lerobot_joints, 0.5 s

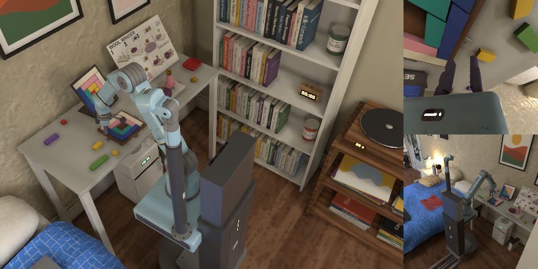R joints 13 34 7 108 -5 45 -63, 545 -35 69, 1 14 -99, -64 76 10, 29. Torso joints 514. Base. Camera -537 758 1393, 37 -57 -73, -84 -54 -1
{"j1.pos": 12.5, "j2.pos": 34.0, "j3.pos": 7.1, "j4.pos": 108.3, "j5.pos": -5.0, "j6.pos": 44.6, "j7.pos": -63.4, "grip.pos": 41, "t1.pos": 513.5, "forward.pos": 0.0, "left.pos": 0.0, "turn_left.pos": 0.0}

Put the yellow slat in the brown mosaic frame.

{"j1.pos": 8.0, "j2.pos": 34.7, "j3.pos": 12.6, "j4.pos": 108.5, "j5.pos": -20.7, "j6.pos": 44.0, "j7.pos": -82.6, "grip.pos": 41, "t1.pos": 513.5, "forward.pos": 0.0, "left.pos": 0.0, "turn_left.pos": 0.0}
